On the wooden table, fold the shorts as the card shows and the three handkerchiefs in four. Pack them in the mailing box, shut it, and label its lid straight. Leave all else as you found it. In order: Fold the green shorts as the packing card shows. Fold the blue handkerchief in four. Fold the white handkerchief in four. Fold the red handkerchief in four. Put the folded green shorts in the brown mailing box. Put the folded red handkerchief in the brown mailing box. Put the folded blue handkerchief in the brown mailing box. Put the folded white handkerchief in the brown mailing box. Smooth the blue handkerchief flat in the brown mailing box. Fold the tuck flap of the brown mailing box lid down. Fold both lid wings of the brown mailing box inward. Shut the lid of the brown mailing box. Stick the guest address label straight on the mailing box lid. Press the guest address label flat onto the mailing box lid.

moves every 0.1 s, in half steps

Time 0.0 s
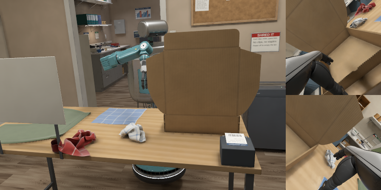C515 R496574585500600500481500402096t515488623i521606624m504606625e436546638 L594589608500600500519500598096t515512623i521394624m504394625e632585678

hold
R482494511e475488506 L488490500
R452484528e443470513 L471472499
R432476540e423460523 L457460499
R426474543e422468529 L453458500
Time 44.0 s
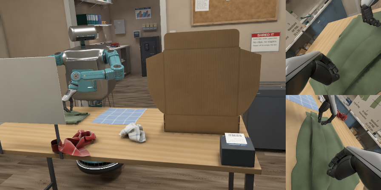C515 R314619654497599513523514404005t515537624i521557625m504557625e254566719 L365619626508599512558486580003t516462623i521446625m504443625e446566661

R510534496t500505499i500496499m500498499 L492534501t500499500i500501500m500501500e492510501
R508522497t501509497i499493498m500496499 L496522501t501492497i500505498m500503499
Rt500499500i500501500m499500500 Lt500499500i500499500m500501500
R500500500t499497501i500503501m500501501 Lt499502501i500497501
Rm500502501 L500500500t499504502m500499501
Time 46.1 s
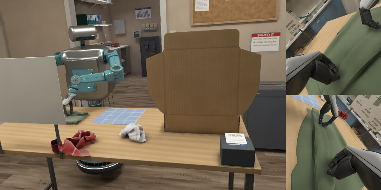C515 R315625654497599513523513404004t515537624i521556625m504556625e255569719 L364625626508599511558486580005t515463624i521443625m504444625e445569662

hold
Rm500501500
hold
Ri501501500
hold
R500504500
R500506500i500502500 Li501500500
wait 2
R501502504i500502501m500501501 L502502502i500499500
R503498508t501500500 L503502506
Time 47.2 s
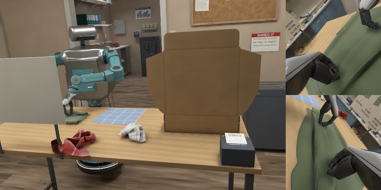C515 R315625654497599513523513404005t515537624i521557625m504557625e255569719 L364625626508599511558486580005t515463624i522444625m504444625e445569662

R506498513m500501501e496492501 L506500511
R509500517m500501500 L511500516
R511502518 L513500518i499500500m500499500
R511502518 L511502518
R511502520 L509502519
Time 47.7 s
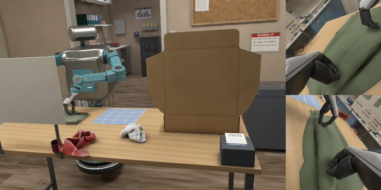C515 R318625658497599513523513404006t516537624i521558626m504558626e255569719 L367625630508599511558486580005t515463624i521443625m504443625e448569663

R509502521i500499500m500499500 L511502520
R509502521 L511500520
R509502519 L511500518
R508502511 Lm500501500
R503502504t499500500
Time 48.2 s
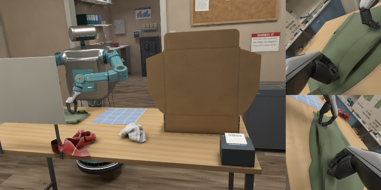C515 R320625662497599513523513404005t516537624i521557626m504557626e254570720 L369625634508599511558486580005t515463624i521442625m504443625e452570664

Ri499499500 Lt500501500i501501500
hold
Li501502500
Ri500499500
Li500501500
R503502504 L503502506
R506502511m501499499 L506502513
